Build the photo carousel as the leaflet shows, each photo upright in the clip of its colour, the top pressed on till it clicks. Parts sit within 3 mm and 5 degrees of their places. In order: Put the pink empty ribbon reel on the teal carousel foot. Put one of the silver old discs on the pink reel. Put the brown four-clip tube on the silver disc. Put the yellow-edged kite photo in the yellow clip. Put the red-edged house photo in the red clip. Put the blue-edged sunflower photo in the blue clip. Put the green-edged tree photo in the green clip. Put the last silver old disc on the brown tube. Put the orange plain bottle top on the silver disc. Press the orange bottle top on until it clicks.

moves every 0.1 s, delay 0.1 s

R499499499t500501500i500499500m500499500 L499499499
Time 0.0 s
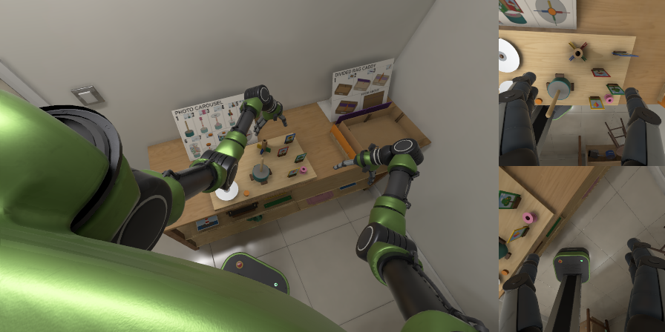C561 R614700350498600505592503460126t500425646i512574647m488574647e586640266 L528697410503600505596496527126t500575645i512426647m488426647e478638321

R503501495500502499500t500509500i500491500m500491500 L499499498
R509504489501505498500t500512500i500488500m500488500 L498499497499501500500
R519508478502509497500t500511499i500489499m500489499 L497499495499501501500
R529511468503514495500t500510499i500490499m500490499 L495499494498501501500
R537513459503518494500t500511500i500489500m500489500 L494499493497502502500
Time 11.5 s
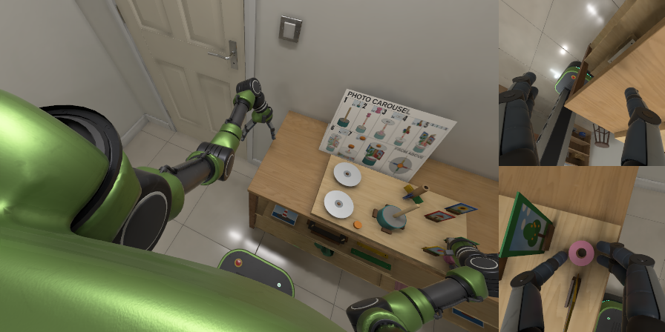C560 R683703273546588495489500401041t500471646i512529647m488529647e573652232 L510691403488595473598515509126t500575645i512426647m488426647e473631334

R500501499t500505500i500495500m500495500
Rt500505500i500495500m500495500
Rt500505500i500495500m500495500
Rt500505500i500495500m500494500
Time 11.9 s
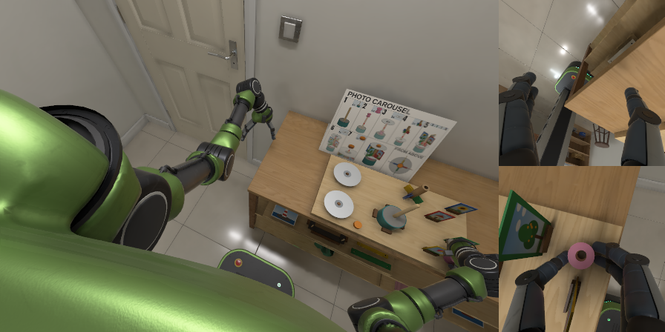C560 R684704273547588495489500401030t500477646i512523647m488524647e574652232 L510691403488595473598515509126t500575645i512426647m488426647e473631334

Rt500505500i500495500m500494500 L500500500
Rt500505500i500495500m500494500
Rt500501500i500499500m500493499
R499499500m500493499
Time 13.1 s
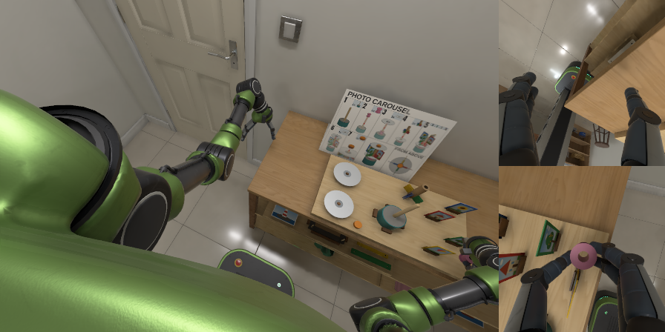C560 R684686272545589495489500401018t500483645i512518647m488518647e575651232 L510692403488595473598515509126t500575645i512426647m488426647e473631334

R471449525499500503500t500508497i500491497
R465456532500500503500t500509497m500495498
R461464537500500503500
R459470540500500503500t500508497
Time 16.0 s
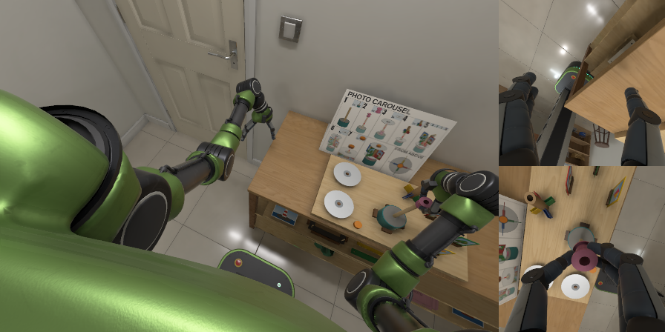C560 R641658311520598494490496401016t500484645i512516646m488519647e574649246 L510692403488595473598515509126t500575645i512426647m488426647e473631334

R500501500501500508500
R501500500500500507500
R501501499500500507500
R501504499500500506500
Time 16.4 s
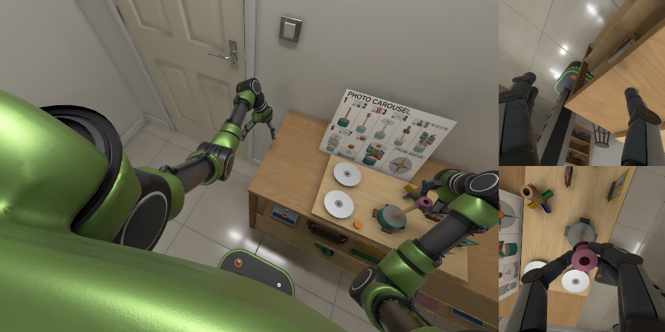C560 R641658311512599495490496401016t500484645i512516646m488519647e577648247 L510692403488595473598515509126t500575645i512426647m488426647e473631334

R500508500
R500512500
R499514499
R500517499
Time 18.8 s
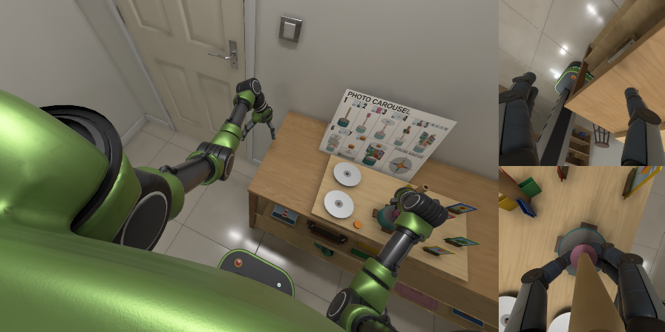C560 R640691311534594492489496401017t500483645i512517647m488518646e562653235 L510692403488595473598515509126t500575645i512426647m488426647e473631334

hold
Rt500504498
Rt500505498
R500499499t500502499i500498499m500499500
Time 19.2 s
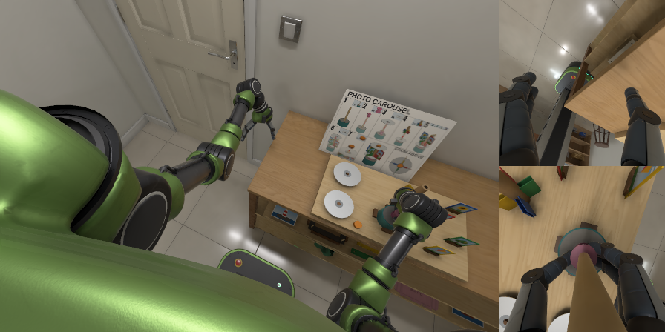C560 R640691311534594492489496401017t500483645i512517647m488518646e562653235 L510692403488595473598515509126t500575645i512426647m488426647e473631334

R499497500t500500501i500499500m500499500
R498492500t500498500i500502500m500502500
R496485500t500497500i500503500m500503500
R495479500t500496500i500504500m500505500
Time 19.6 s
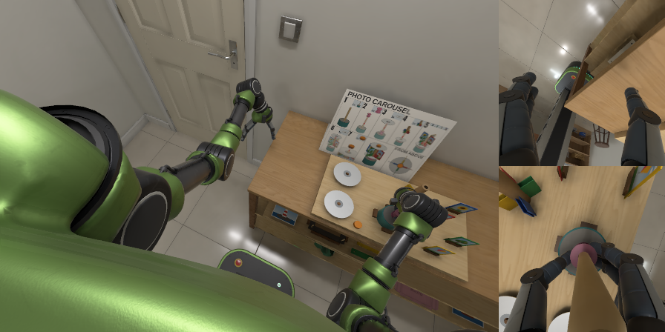C560 R640690312534594492489496401020t500482646i512519647m488519646e562653235 L510692403488595473598515509126t500575645i512426647m488426647e473631334

R494477500t500492500i500508499m500509500
R495480501t500488500i500512499m500511500
Ri500509500m500507501
R499494500i500505500m500504500
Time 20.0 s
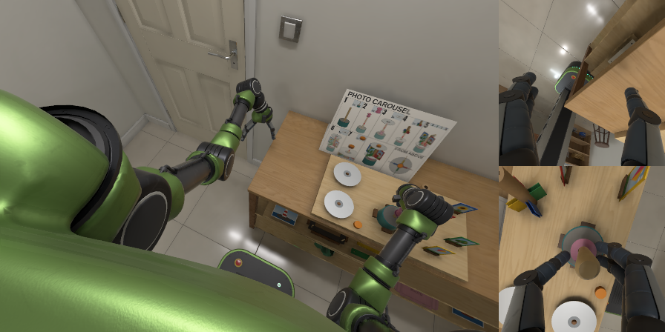C560 R638684312535593492489496401040t500472646i512528647m488529646e562653235 L510692403488595473598515509126t500575645i512426647m488426647e473631334

hold
hold
hold
R493496501500499501500t500496500i500504500m500504500
R485494503500498502500t500487500i500512500m500512500
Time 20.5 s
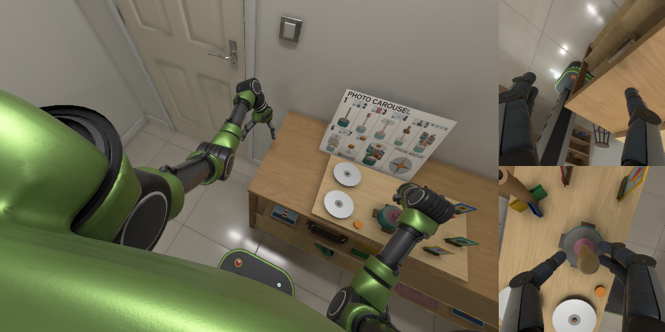C560 R638683312535593492489496401046t500468646i512531647m488531646e562653236 L510692403488595473598515509126t500575645i512426647m488426647e473631334

R471496506501496503500t500480500i500520500m500520500
R459502509501495504500t500475500i500525500m500525500
R448509513502495505500t500474500i500522500m500527500
R442513515502495506500t500480500i500523499m500523500
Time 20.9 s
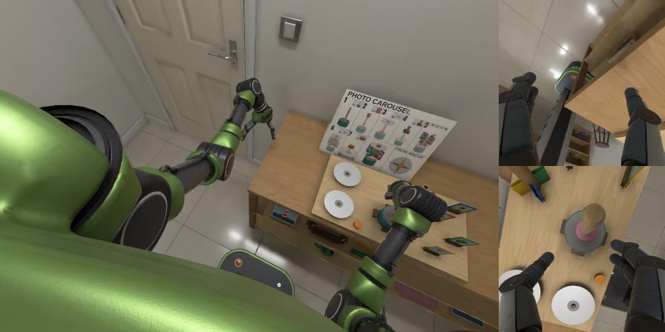C560 R629682315532595494493496400093t500444646i512554647m488554647e560653234 L510692403488595473598515509126t500575645i512426647m488426647e473631334

R439517516502495506500
R439518516501494506500t500492499i500510499m500507499
R440519516501494506500
R442520516502494506500m500501500
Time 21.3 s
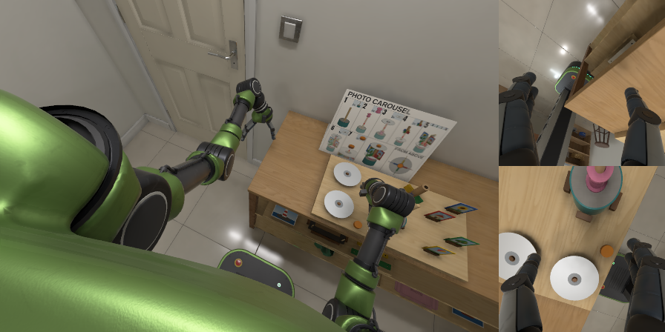C560 R609688321526596498500498400126t500426646i512574646m488573647e556654230 L510692403488595473598515509126t500575645i512426647m488426647e473631334

R449521514502495506500
R460522511502495505500
R476524507501497504500
R490526503
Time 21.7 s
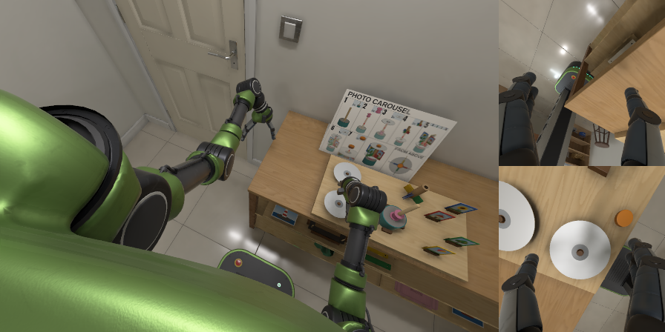C560 R593695326521598501506500400126t500425645i512574646m488574647e554654227 L510692403488595473598515509126t500575645i512426647m488426647e473631334

R499526501
R503524500
R503516499
R501508499
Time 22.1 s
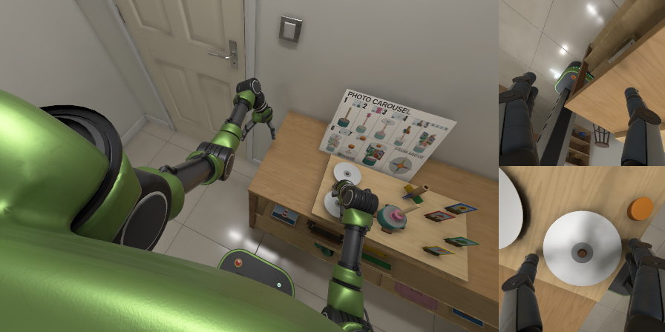C560 R592703326519598501506500400126t500425645i512574646m488574647e554654227 L510692403488595473598515509126t500575645i512426647m488426647e473631334

R500502499
hold
hold
R500500499t500509500i500491500m500492500
Rt500513500i500487500m500488500
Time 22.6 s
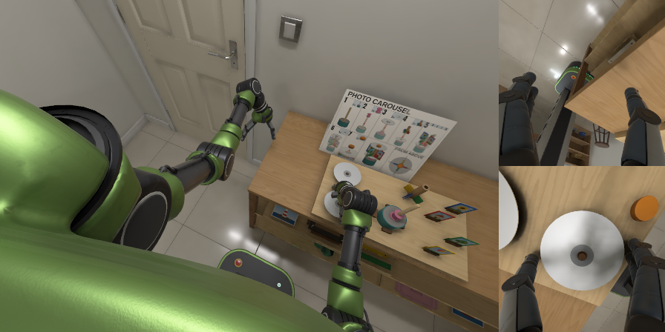C560 R592705326519598501506500400126t500425645i512574646m488574647e554654227 L510692403488595473598515509126t500575645i512426647m488426647e473631334

Rt500512500i500488500m500489500
Rt500509500i500493500m500490499
Rt500502501i500498501m500500501
Rt500506502i500495502m500499501
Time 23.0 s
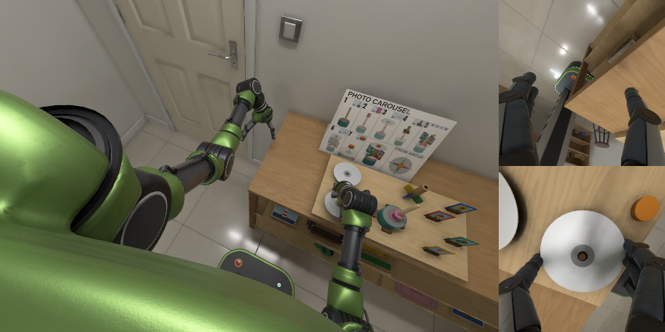C560 R592705326519598501506500400112t500434645i512564646m488562646e554654227 L510692403488595473598515509126t500575645i512426647m488426647e473631334

Rt500507503i500494502m500498502
Rt500509502i500492502m500494501
Rt500508501
hold
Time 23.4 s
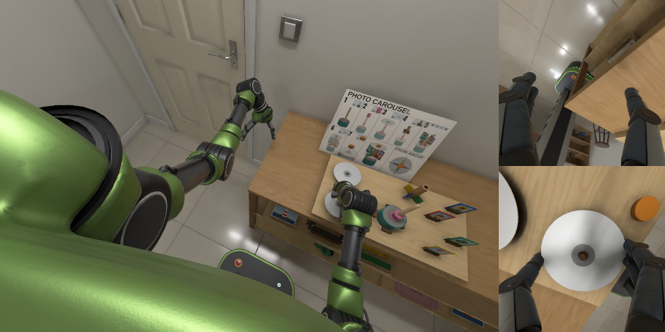C560 R592705326519598501506500400112t500436646i512565646m488564647e554654227 L510692403488595473598515509126t500575645i512426647m488426647e473631334

hold
R500498500
R500491499
R500482499
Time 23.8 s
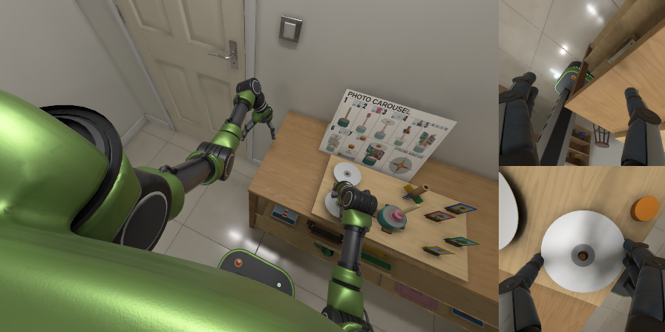C560 R592705326519598501506500400111t500436645i512565647m488563647e554654227 L510692403488595473598515509126t500575645i512426647m488426647e473631334

R502470499500499500500
R505460498500498500500
R510449497500495500500
R516443495500492500500
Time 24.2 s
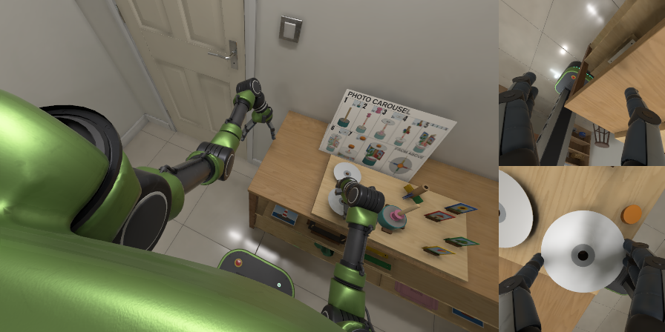C560 R593695326519598501508500400111t500436645i512565647m488563647e554654227 L510692403488595473598515509126t500575645i512426647m488426647e473631334

R524441493500490500500
R530443490500489500500
R537447488500488500500
R542451486500488500500
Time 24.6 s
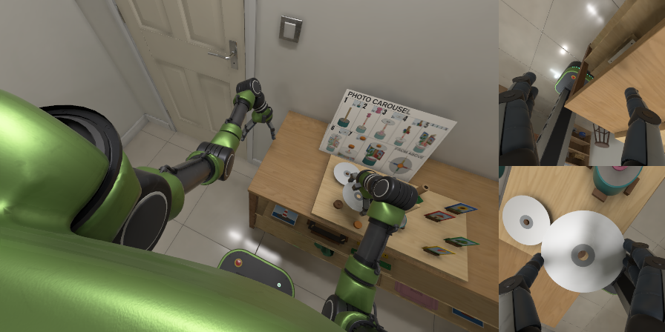C560 R601676324519598504519500402111t500436645i512565647m488563647e556654232 L510692403488595472598515509126t500575645i512426647m488426647e473631334

R548457485500487500500
R553463483500487500500
R557472482500486500500
R559481480500485500500
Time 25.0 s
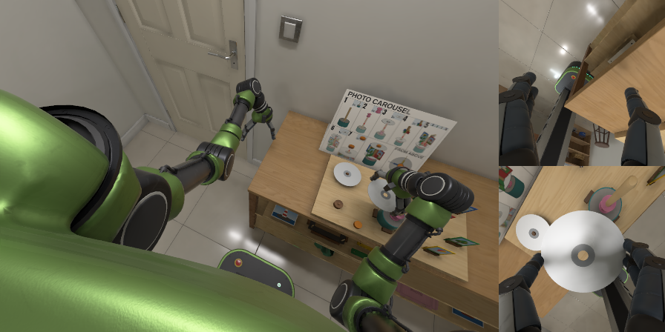C560 R617662319518598507533501406111t500436645i512565647m488563647e564652240 L510692403488595473598515509126t500575645i512426647m488426647e473631334

R557491480500484499500
R552499481500484499500
R540505483500486499500
R528508487500490500500
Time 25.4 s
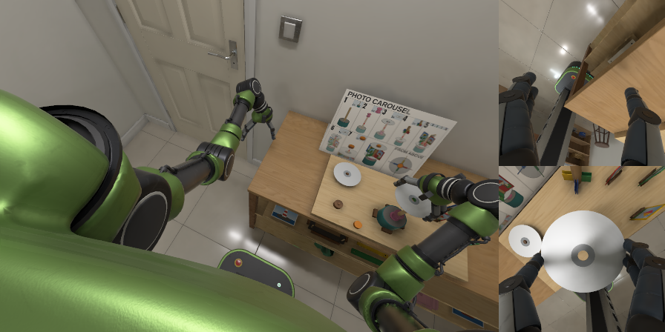C560 R635660313517598510549500413111t500436645i512565647m488563647e576649245 L510692403488595473598515509126t500575645i512426647m488426647e473631334

R515506492500494500500
hold
hold
hold
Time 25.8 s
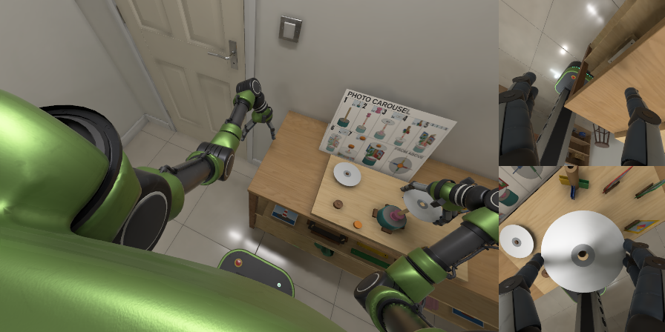C560 R640662311516598511556501417111t500436645i512565647m488563647e580648245 L510692403488595473598515509126t500575645i512426647m488426647e473631334

hold
R499500499501500498500
R498501499502500496500
R497504499503500495500
R497507499503500495500
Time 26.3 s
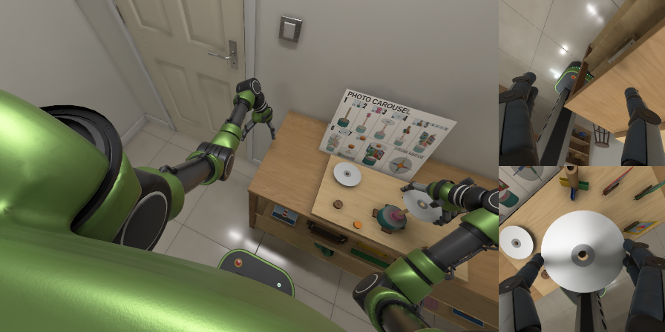C560 R640662311518598512556500417111t500436645i512565647m488563647e579648244 L510692403488595473598515509126t500575645i512426647m488426647e473631334

R497510499
R498513499
R499517499
R500519499
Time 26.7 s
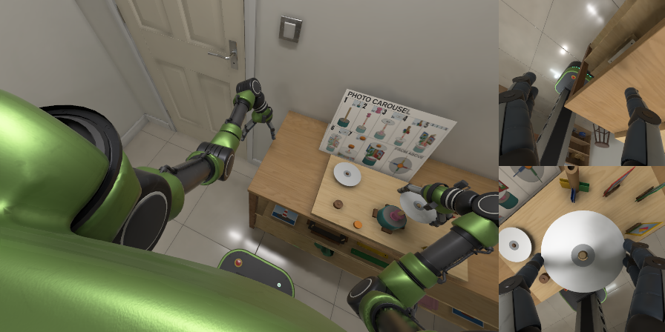C560 R640666311522597514556500417111t500436645i512565647m488563647e576650242 L510692403488595473598515509126t500575645i512426647m488426647e473631334

R499521499501500498500
R499522498502500497500
R498522498504500495500
R498523498505500493500
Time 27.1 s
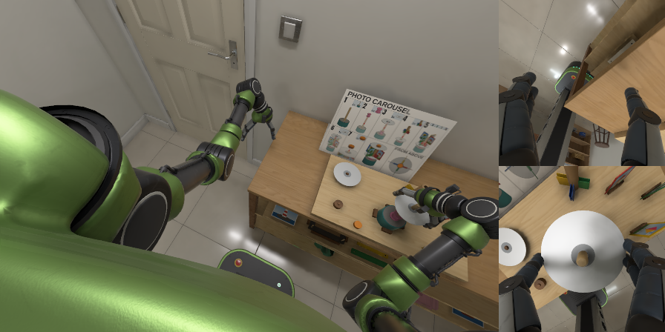C560 R640673311524596515556500417111t500435645i512565647m488563647e572651240 L510692403488595473598515509126t500575645i512426647m488426647e473631334

R498523499506500492500
R499523499505500493500
R499525499504500495500
R499527499
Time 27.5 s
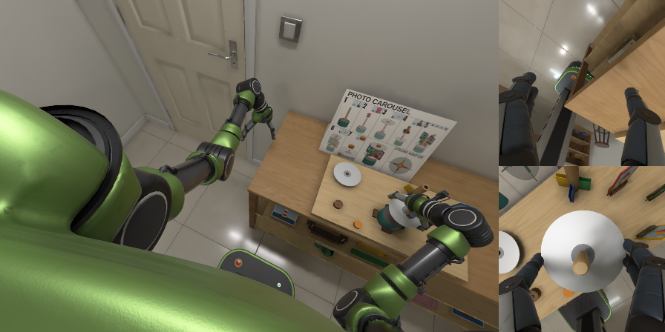C560 R640680311531593521556500417111t500435645i512565647m488563647e566653235 L510692403488595473598515509126t500575645i512426647m488426647e473631334

R499526499
R500521499
R499513499
hold
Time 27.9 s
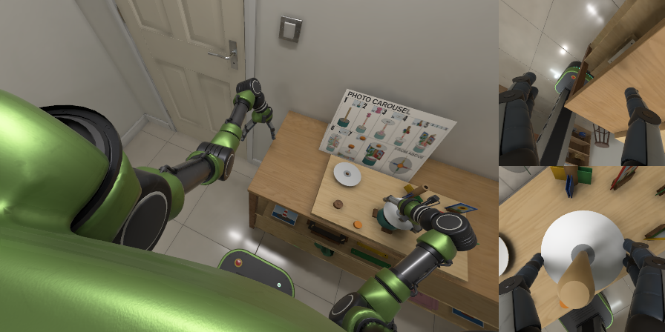C560 R640689311532592522556500417111t500435645i512565647m488563647e563653233 L510692403488595473598515509126t500575645i512426647m488426647e473631334

R499502499
hold
hold
hold
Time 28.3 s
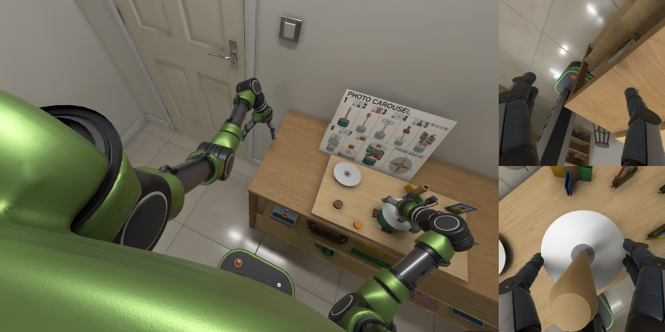C560 R640690311532592522556500417111t500435645i512565647m488563647e563653233 L510692403488595473598515509126t500575645i512426647m488426647e473631334

R499497499t500507502i500494501m500496501
R498495498t500503501i500497501m500498501
R497490497t500499500i500501500m500501500
R495486495t500498500i500502500m500502500
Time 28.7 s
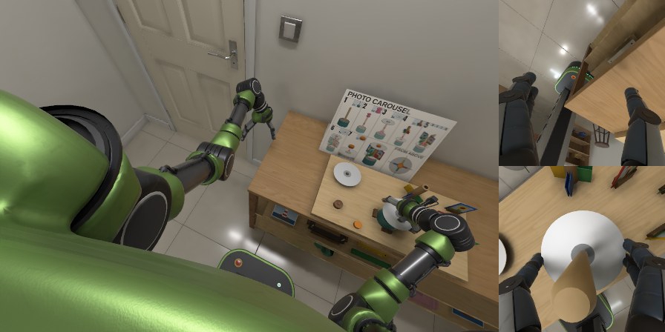C560 R640689310532592522556500417112t500435645i512565647m488564647e563653233 L510692403488595473598515509126t500575645i512426647m488426647e473631334

R493482495t500497500i500503500m500503500
R493482495t500496500i500504500m500504500
R495487497t500492500i500507500m500508500
hold
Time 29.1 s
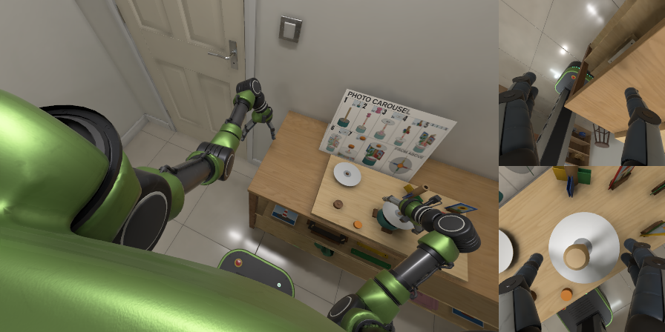C560 R638684309532592522556500417121t500430645i512570646m488568647e562654232 L510692403488595473598515509126t500575645i512426647m488426647e473631334

R499497499
Rm500501500
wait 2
R502493500501499499500t500510500i500491500m500492500
R506487502502497497500t500513500i500487500m500488500
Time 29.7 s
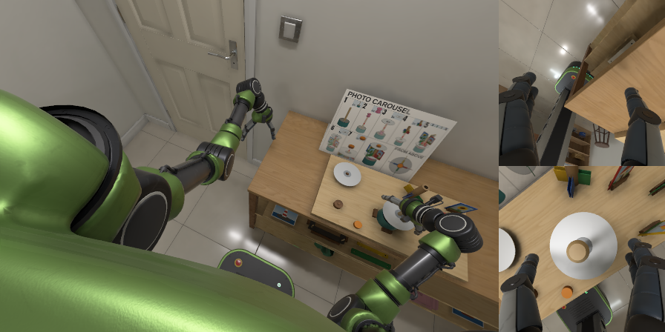C560 R637683309532592522556500417126t500425645i512574646m488574647e562654232 L510692403488595473598515509126t500575645i512426647m488426647e473631334

R516481507505494494500t500512500i500488500m500489500
R527480513508491492500t500512500i500489500m500490500
R540482521510489490500t500512500i500488500m500489500
R549485527512488488500t500512500i500489500m500489500
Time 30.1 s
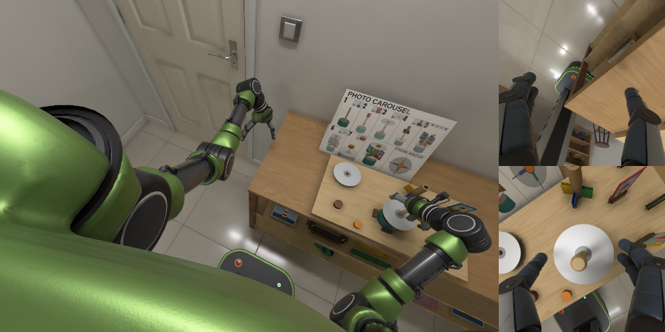C560 R642678311536589528560501420103t500440645i512559647m488560647e565653234 L510692403488595473598515509126t500575645i512426647m488426647e473631334

R554492530512487487500t500512500i500489500m500489500
R553498531513486487500t500511500i500488500m500489500
R545505528512487487500t500505500i500495500m500490500
R535511523512488488500t500504500i500495500m500496500
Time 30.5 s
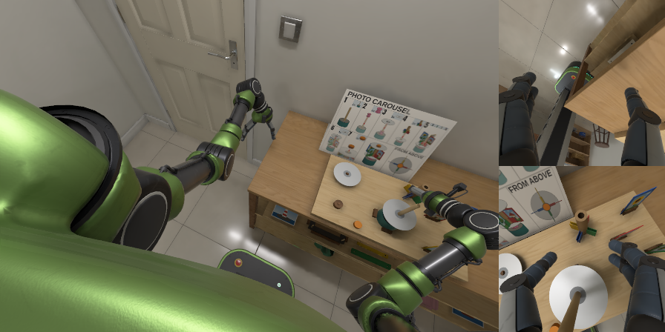C560 R659675321542579545572502430073t500455646i512545647m488546647e576650240 L510692403488595473598515509126t500575645i512426647m488426647e473631334

R522515516509491491500t500501500i500499500m500500499
R513515511506494494500t500505500i500496500m500498500
R505511506503496496500t500502500i500498500
Rt500503500i500497500m500497500
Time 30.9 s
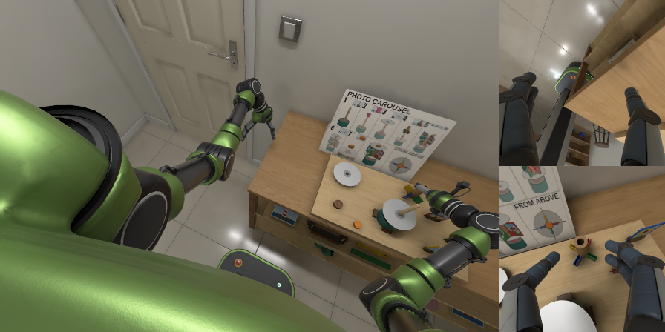C560 R668679328544569558579500439066t500459646i512541647m488542647e582648242 L510692403488595473598515509126t500575645i512426647m488426647e473631334

R499501501501499499500t500499500i500499500
hold
hold
hold
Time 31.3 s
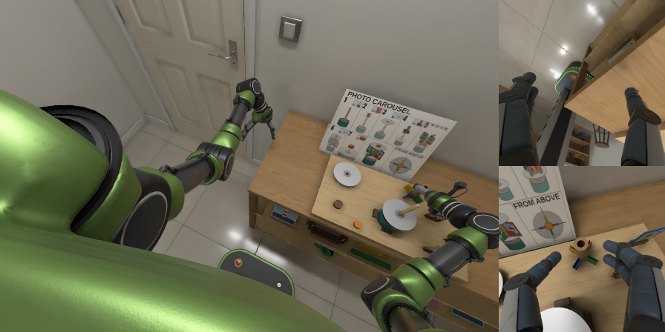C560 R669680329544567560581500441062t500460646i512539647m488539647e583647242 L510692403488595473598515509126t500575645i512426647m488426647e473631334

R501504501t500505500i500495500m500495500
R503508504
R505514507t500505500i500495500m500495500
R506517509t500505500i500495500m500495500
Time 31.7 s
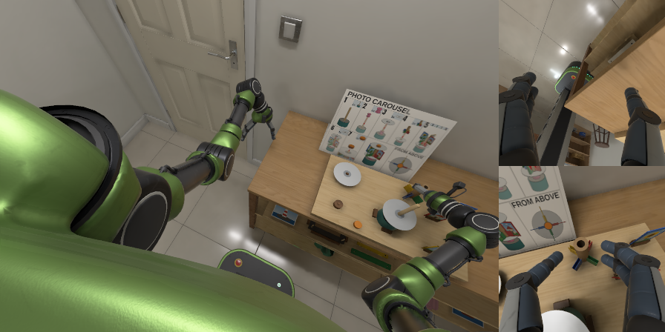C560 R670682330544567560581500441055t500464646i512535647m488536647e584647243 L510692403488595473598515509126t500575645i512426647m488426647e473631334

R507518510t500505500i500495500m500495500
R507518510t500505500i500495500m500495500
R506516509t500505500i500494500m500495500
R504513507t500505500i500494500m500495500
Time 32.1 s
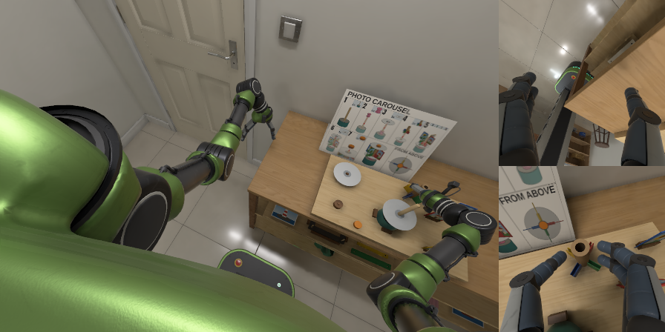C560 R672689333544567560581500441044t500469646i512530647m488530647e587646245 L510692403488595473598515509126t500575645i512426647m488426647e473631334

R502508505t500505500i500494500m500495500
Rt500505500i500494500m500495500
Rt500505500i500494500m500495500
Rt500505500i500494500m500495500
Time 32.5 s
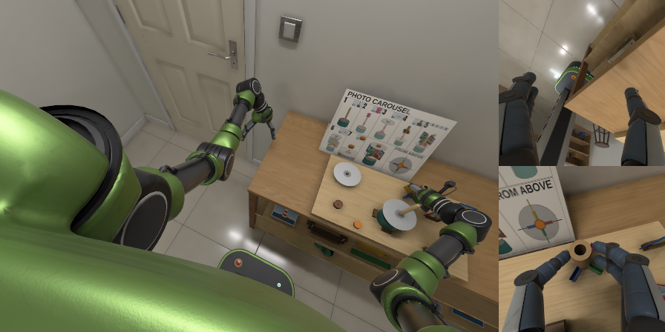C560 R673692335544567560581500441031t500475646i512523647m488524647e589644247 L510692403488595473598515509126t500575645i512426647m488426647e473631334

Rt500505500i500494500m500495500
Rt500505500i500494500m500495500
Rt500500499i500499500m500495500
Rt500502499i500498499m500499500
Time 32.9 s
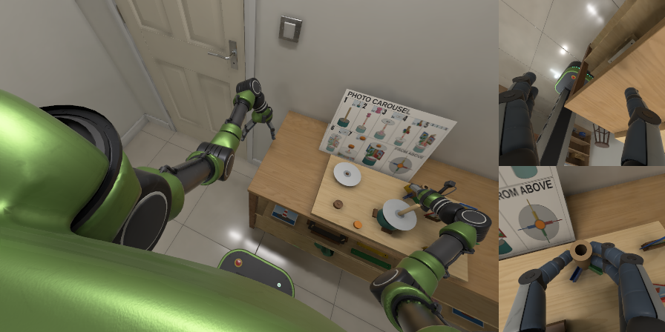C560 R673691335544567560581500441022t500479646i512518648m488519647e589644247 L510692403488595473598515509126t500575645i512426647m488426647e473631334

Rt500505498i500495498m500497499
R499497499t500509497i500493497m500496498
R499489499500501500500t500511497i500492498m500494498
R499478499500502500500t500510497m500494498
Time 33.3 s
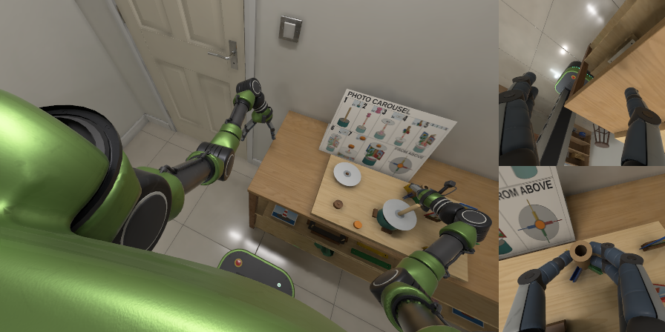C560 R673691335544567560581500441020t500480645i512517647m488519647e589644247 L510692403488595473598515509126t500575645i512426647m488426647e473631334

R496463498500506500500
R492451496500512500500t500508498i500492497m500493498
R486442493500518500500
R481435491500522500500
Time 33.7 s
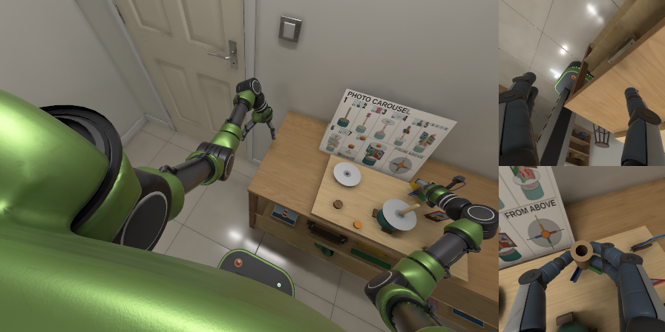C560 R672680334549567556575500434020t500481645i512517647m488519647e586646246 L510692403488595473598515509126t500575645i512426647m488426647e473631334

R475434488500523500500
R470434484499523500500
R465439480499524500500
R461443476500525500500
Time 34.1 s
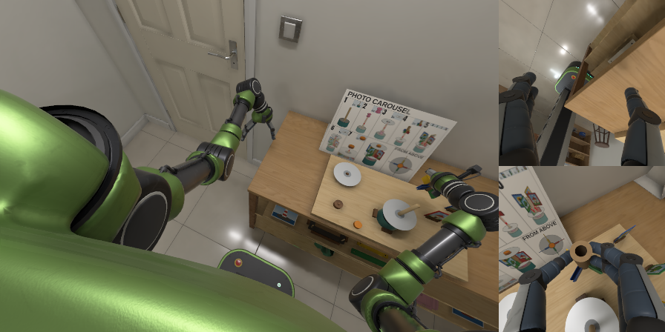C560 R664658330561568541556499417020t500481645i512517647m488518647e577649243 L510692403488595472598515509126t500575645i512426647m488426647e473631334

R458452471500525500500
R455462467500525500500
R457477466499522500500
R460490467500519500500
